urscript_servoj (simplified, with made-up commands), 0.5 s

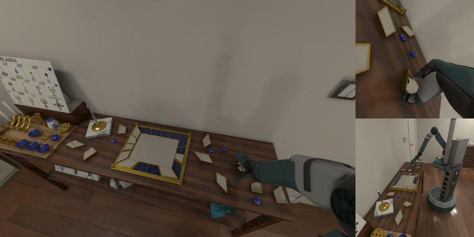R joints -42 30 124 -14 -26, 442 347 816, 25 -12 -96, 46 89 1, 26, tips 16 18 124, 15 74 125, 7 44 63. Torso joints 561. Base. Head 57 46. Camera -16 241 1514, 38 59 -72, 84 -54 0
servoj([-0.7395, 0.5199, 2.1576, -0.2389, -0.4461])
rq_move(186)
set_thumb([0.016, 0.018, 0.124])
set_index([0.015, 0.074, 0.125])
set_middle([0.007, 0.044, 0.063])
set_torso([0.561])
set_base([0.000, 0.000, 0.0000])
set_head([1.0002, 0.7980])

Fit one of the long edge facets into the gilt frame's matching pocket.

servoj([-0.7601, 0.4678, 2.2180, -0.3198, -0.6851])
rq_move(225)
set_thumb([0.016, 0.029, 0.122])
set_index([0.016, 0.062, 0.124])
set_base([0.000, 0.000, -0.0003])
set_head([0.9991, 0.7984])
